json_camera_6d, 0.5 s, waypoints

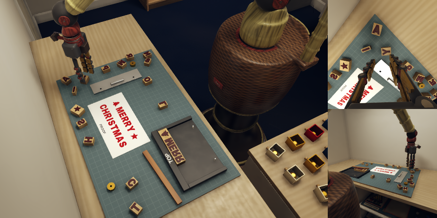R -324 -147 1114, 0 60 80, 28 -77 58, 44. Base. Camera 887, 0 -60 -80
{"arm": {"position": [-0.324, -0.147, 1.114], "rotation": [-0.959, -0.225, 0.171, 0.282, -0.767, 0.576], "gripper": 0.044}, "base": [0.000, 0.000, 0.000]}

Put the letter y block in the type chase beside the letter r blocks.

{"arm": {"position": [-0.342, -0.153, 1.137], "rotation": [-0.969, -0.201, 0.145, 0.247, -0.773, 0.584], "gripper": 0.044}, "base": [0.000, 0.000, 0.000]}
